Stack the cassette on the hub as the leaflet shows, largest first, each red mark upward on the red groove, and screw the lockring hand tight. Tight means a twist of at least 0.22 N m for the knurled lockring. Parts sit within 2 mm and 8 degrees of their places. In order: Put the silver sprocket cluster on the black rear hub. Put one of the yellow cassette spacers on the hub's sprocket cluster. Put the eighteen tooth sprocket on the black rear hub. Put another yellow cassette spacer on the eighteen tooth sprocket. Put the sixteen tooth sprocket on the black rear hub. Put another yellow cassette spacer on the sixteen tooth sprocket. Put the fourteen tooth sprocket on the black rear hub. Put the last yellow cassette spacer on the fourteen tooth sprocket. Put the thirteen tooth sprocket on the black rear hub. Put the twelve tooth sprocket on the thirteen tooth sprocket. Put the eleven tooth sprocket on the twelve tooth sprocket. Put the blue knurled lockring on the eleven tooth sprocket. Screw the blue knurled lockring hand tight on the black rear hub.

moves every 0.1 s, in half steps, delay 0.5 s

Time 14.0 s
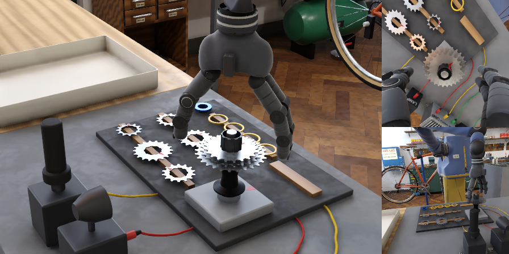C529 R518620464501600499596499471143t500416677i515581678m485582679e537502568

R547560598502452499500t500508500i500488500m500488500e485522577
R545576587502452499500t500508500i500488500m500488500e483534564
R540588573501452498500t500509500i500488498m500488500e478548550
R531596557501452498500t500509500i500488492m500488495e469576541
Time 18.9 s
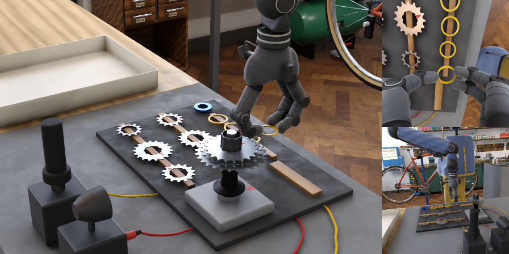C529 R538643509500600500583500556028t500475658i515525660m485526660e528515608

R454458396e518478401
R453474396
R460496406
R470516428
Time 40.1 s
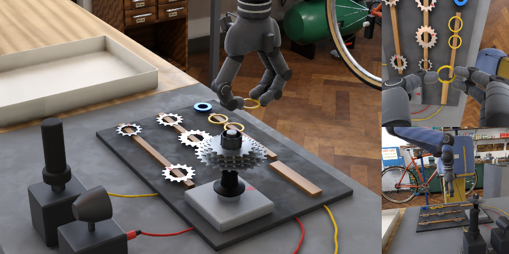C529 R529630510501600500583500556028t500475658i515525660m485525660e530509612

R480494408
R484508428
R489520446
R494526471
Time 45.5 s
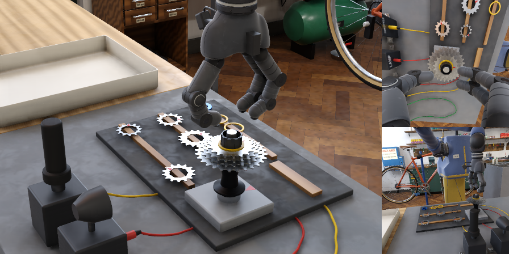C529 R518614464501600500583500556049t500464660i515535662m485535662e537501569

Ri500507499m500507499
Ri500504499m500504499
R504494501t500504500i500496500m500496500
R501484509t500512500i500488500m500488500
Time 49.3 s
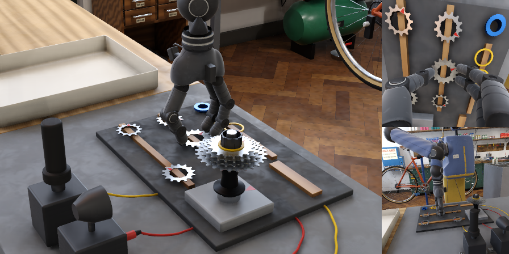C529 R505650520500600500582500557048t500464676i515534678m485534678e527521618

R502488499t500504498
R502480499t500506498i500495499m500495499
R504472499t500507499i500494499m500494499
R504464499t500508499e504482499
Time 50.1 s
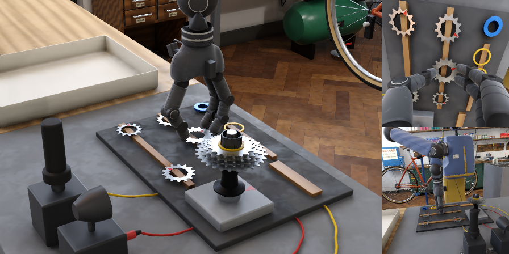C529 R505647520501600499582500558042t500469676i515533678m485533678e527520618

hold
hold
hold
R504478495502504501500
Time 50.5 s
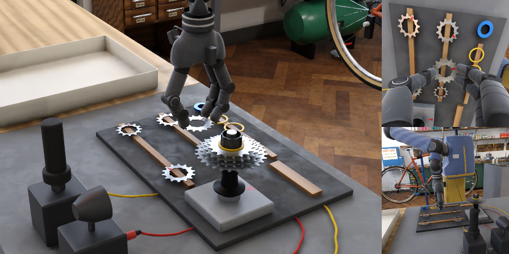C529 R505641520500600499582500558042t500469676i515533678m485533678e528516619

R506458487502508501500
R509436471500512500500
R513420456500516500500
R517416436500520500500e509460449
R523422419500522500500
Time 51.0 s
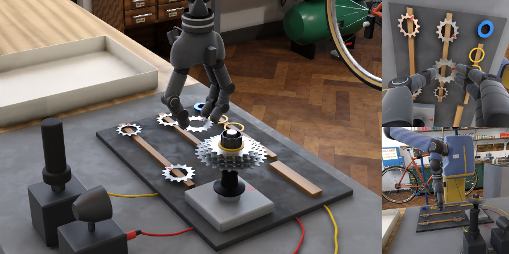C529 R505641520501600500582500558042t500469676i515533678m485533678e528516619

R524432407502520501500
R524442401502520501500
R526456395500520500500e513476402
R528466394500522500500e525462397
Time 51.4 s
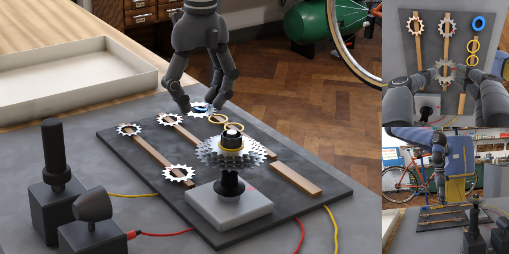C529 R506629515500600500587500550042t500469676i515533678m485533678e530510616

R529478400499520502500e524474401
R526490408499516502500e515500410
R521508425498512499500e508514427
R515522444498506499500e502524446
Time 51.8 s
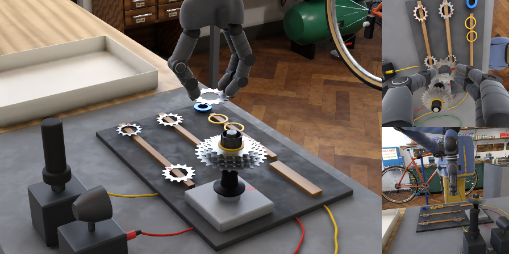C529 R511614495500600500594500535042t500469676i515533678m485533678e532503598

R509524471
R505522491
R504512499
R504504499
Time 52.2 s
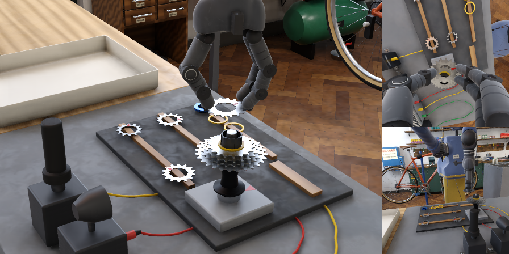C529 R516610473500600501598500521042t500469676i515533678m485533678e537497577

R504500499
hold
R502500499
R502502501
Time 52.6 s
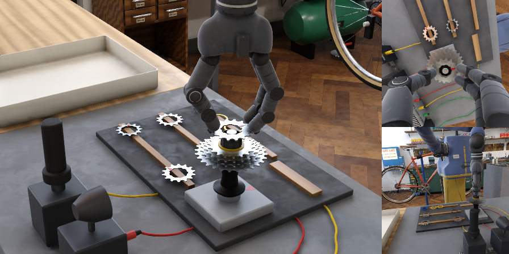C529 R518615465501600500598499518042t500469676i515533678m485533678e537501569

hold
hold
hold
R504504499
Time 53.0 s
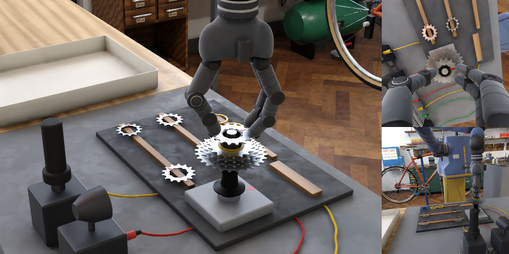C529 R518616465501600500598499518042t500469676i515533678m485533678e537501569

R504510499
R502514499
R502512499
R504508499
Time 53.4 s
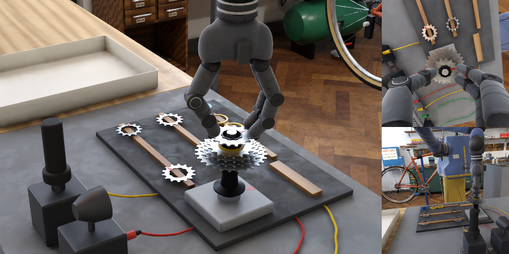C529 R518617465501600500598499518042t500469676i515533678m485533678e537502569

R504502501
hold
R502500499
R502500499
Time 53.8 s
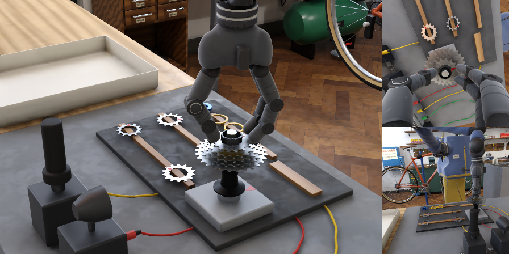C529 R518620465501600500598499518042t500469676i515533678m485533678e536503569

hold
Rt500511497m500491498
Rt500501501i500500501m500500501
Rt500479506i500521505m500521505
Rt500453504i500538505m500538505
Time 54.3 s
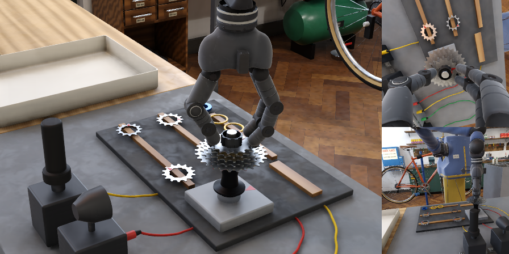C529 R518621465501600500598500518042t500469676i515533678m485533678e536504569

Rt500446500i500541502m500545500
Rt500462495i500532496m500533496
Ri500521495m500520495
Rt500492498i500515496m500512497
Rt500495499m500507498
Rt500499499i500501499m500501499
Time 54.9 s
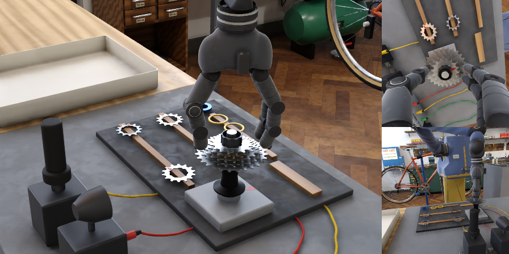C529 R518621465501600500598499518101t500437683i515560684m485561684e536504569

R502482501t500510499i500490499m500490499
R504462501t500511500i500489500m500489500
R508446523t500511499i500490499m500489499
R510444557500498500500t500508500i500489500m500489500e500468554
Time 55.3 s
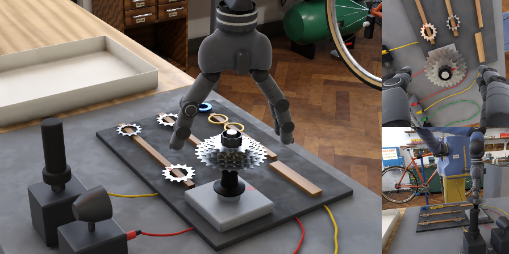C529 R518621465501600500598499518152t500410678i515589679m485589679e536504569

R510460591500492500500t500507500i500489500m500489500
R514486613500486500500t500506500i500489500m500488500
R513510621502484501500t500506500i500489500m500488500
R514520619502482499500t500507499i500489500m500488500e491510606
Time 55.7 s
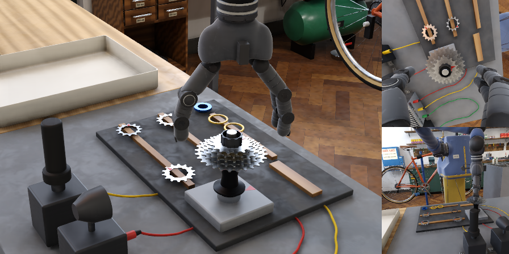C529 R518616465501600500598499518138t500419677i515579678m485579678e536502569

R515534613502480499500t500507499i500488500m500488500e492518602
R516544612501482498500t500508500i500488500m500488500e492528600
R513558607501482498500t500509500i500488499m500488496
R511570600502482499500t500510500i500488492m500488490
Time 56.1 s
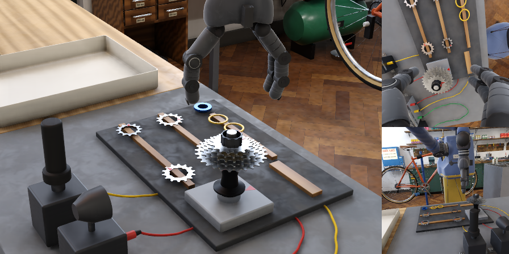C529 R520610486500600499597501526115t500428677i515566678m485565678e535497589

R512582583502482501500t500510500i500488487m500487484
R510588564500480500500t500509500i500488484m500490486e491550543
R508582542500484500500t500511494i500496493m500496493e490546526
R507572525500488500500t500512489i500497495m500498498e485564516
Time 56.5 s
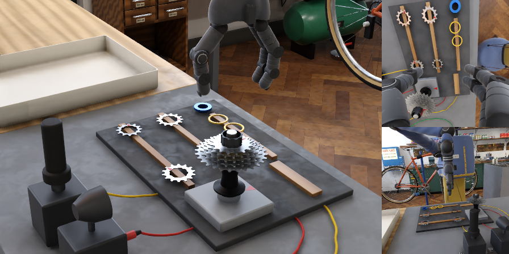C529 R522619512500600499592500539091t500437677i515552678m485550678e533500613

R505554512500492500500t500512485e485562514
R503538505t500510493m500498499e491542503
R502518501t500498502i500501499m500501499
Rt500499499i500500499m500500499
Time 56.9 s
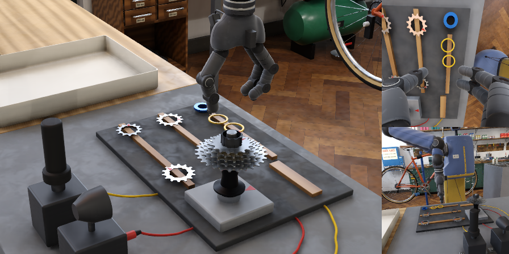C529 R524638529500600500585500552063t500449677i515535663m485534661e532510628

Rt500502494
Rt500504497i500496499m500497499
Rt500499500i500499500m500500501
Rt500500499m500499500
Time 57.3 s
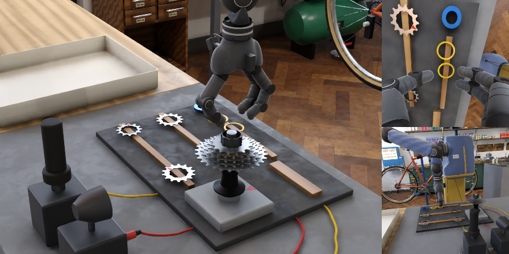C529 R524650531501600500583500556046t500464663i515533661m485533660e529520630

Rt500501497m500501501
hold
hold
R502512501
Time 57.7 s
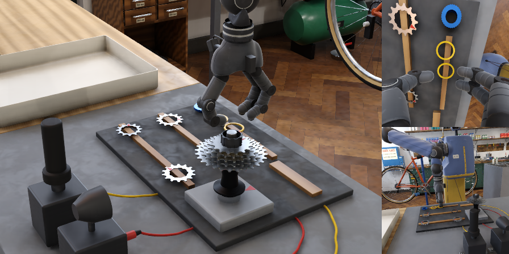C529 R524650531500600499583500556045t500465661i515532660m485532659e529521630

R502526501
R502526501
R502514501
hold
R504498499
hold
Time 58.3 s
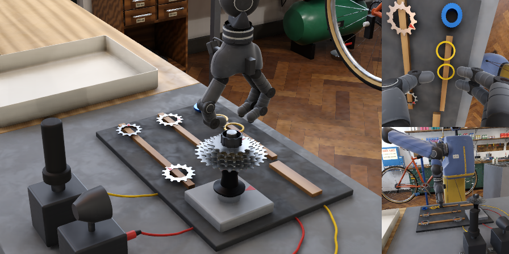C529 R524652531500600500583500556045t500465659i515532660m485533660e529522630

hold
Rt500502500i500496501m500495500
Rt500510500i500488501m500488500
Rt500512500i500489500
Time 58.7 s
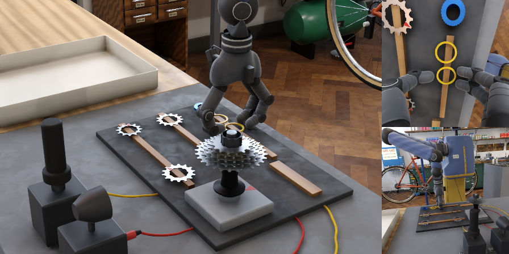C529 R524655531500600500583500556045t500465659i515532660m485533660e528524630

Rt500502499i500500499m500499499
Rt500502498i500500498m500500498
hold
Rt500503499m500499499
R502494501i500498500m500498500
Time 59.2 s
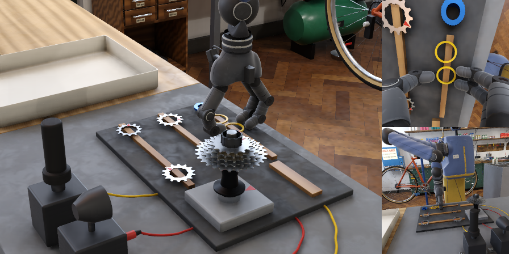C529 R524655531500600499583500556037t500468659i515528661m485528661e528524629

R502492501
R502490499
R504488499t500502500
R504482499
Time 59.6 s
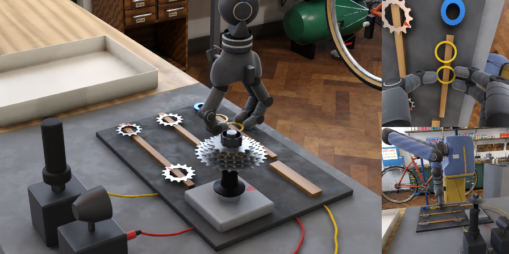C529 R524655531500600499583500556030t500473658i515526659m485525659e528524630

R502474499i500498499m500498499
R502464499i500497499
R502460501502500501500
R502472501
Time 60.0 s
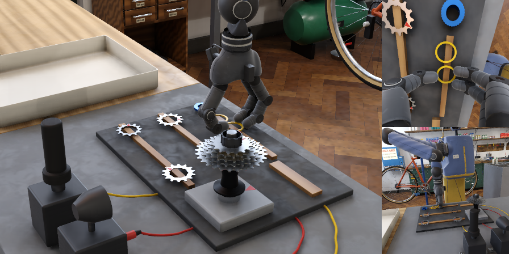C529 R524654531500600499583500556029t500474658i515525660m485525660e528524630

Re501494498
hold
hold
R502476492
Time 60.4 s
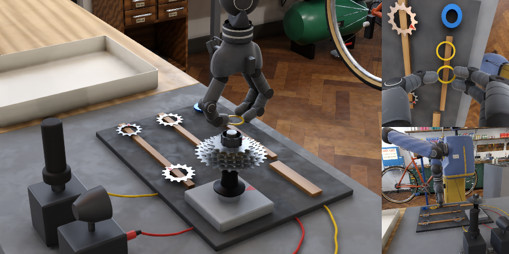C529 R524649531500600499583500556028t500474658i515525660m485524660e529522631

R501454482
R499432462
R497418441e504458453
R494416417e503452428
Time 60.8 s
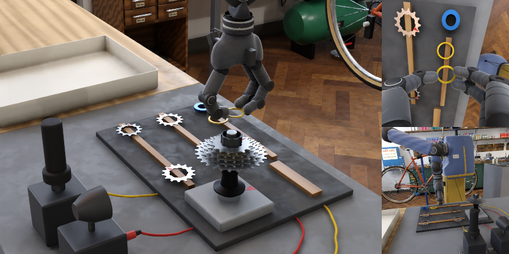C529 R524646531500600500583500556028t500474658i515525660m485524659e530519631

R493426401e504456413
R492436391
R491446384
R490458382
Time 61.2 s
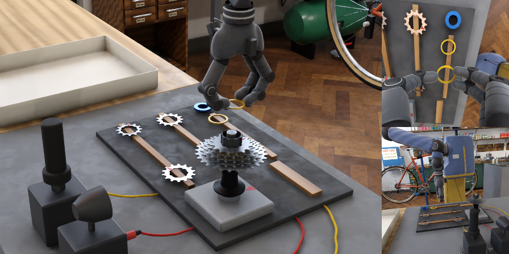C529 R524638527500600500583500556028t500474658i515525660m485524659e530515628

R491468380e510486386
R492480383e514494387
R494490389e514504393
R494508410e510516411
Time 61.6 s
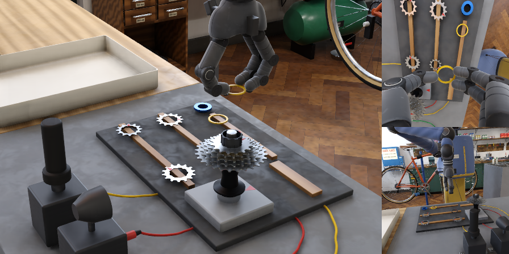C529 R522621506501600500583499556028t500474658i515525660m485524659e531505610

R496518432
R497526461
R502526488t500503499i500498500m500498500
R504516501
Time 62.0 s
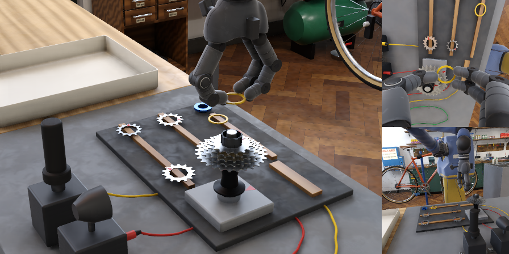C529 R519615480501600501583499556028t500474658i515525660m485524659e534501584

R504504501
R502500499
R502502499
hold
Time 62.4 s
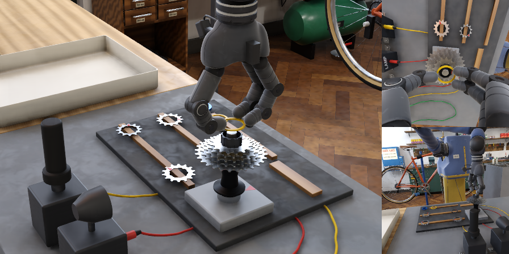C529 R518618464501600501583499556028t500474658i515525660m485524659e536504568

R504500501
hold
hold
R502498499
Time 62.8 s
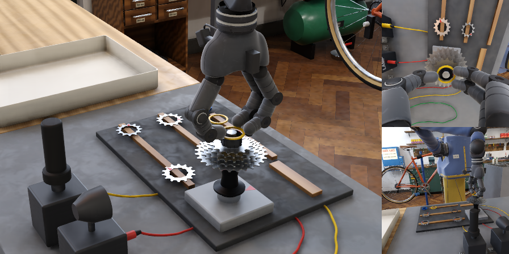C529 R518621464500600500583500556028t500474658i515525660m485524660e535506568

Rm500497498
hold
R504508501
R504516501
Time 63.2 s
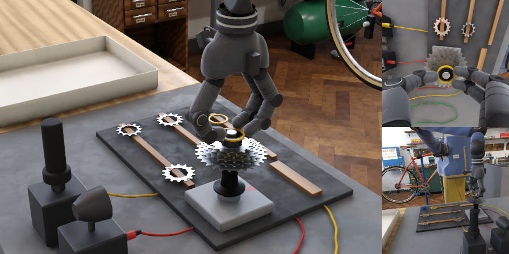C529 R518622464500600500583500556028t500474658i515525660m485524660e535506568

R502514499
R502504499
hold
hold
hold
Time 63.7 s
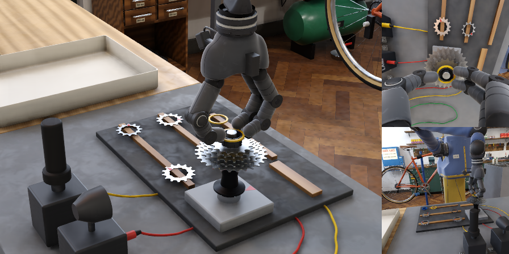C529 R518623464500600500583500556028t500474659i515525660m485524660e535507568

Rm500498499
Rt500501500i500499500m500499500
Rt500499500i500501500m500501500
Rt500498500i500502500m500502500
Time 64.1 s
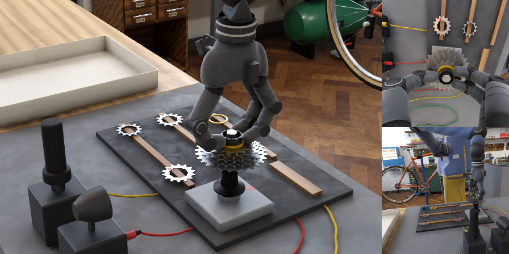C529 R518625464500600500583500556028t500474659i515525660m485524660e535508568

Rt500496500i500504500m500504500
Rt500495500i500505500m500505500
Rt500493500i500507500m500507500
hold
Rm500504500
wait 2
